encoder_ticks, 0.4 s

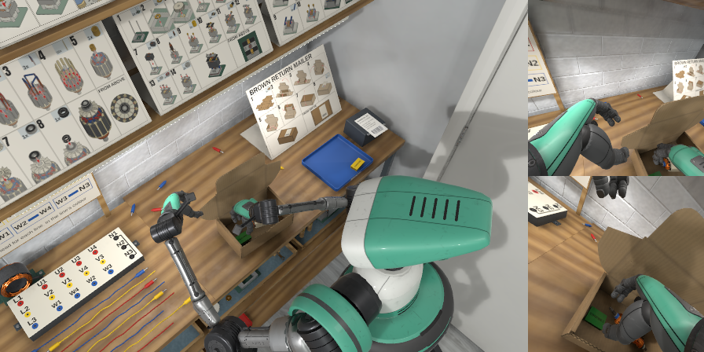R joints 57 10 -62 98 13 -96 67, 516 54 95, 3 2 -100, 100 -9 2, 47, tips 15 16 125, 24 78 126, 6 77 126, -10 41 66, -22 40 59. L joints 47 28 -8 93 62 -82 28, 600 176 236, -5 -64 -76, -100 9 0, 46, tips 15 -16 124, 24 -77 126, 7 -77 125, -10 -40 67, -21 -40 59. Torso joints 236. Base. Camera -110 576 1410, 44 -43 -79, -69 -73 1
2697,2158,1341,3159,2199,954,2815,47,15,16,125,24,78,126,6,77,126,-10,41,66,-22,40,59,2585,2370,1958,3110,2752,1114,2362,46,15,-16,124,24,-77,126,7,-77,125,-10,-40,67,-21,-40,59,236,0,0,2048

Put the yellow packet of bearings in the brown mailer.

2688,2284,1431,3320,2278,895,2749,47,15,15,125,24,78,126,6,77,126,-10,41,66,-21,40,59,2584,2370,1958,3110,2752,1114,2362,47,15,-15,124,24,-78,126,7,-78,125,-10,-41,67,-21,-40,59,236,0,0,2048
